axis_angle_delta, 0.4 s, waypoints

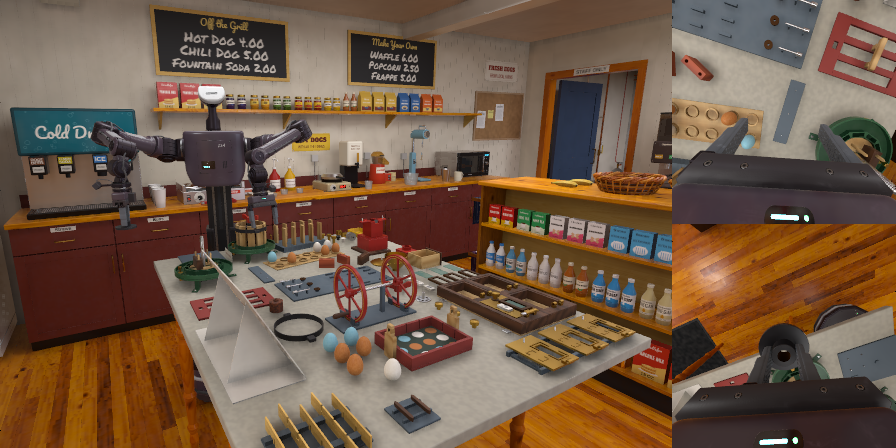R 538 -340 282, 0 0 -100, -100 3 0, 33. L 505 196 234, 16 8 -98, 45 -89 0, 101. Base. Camera 2260 65 621, -95 24 -22, 25 97 -1

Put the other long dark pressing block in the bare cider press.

right position: 0.0 0.1 0.1; rotation: -0.73 -0.67 0.13 0.1; gripper: 0.0
left position: -0.4 14.6 0.1; rotation: 0.09 0.02 1.00 5.9
base: 0.0 0.0 0.0
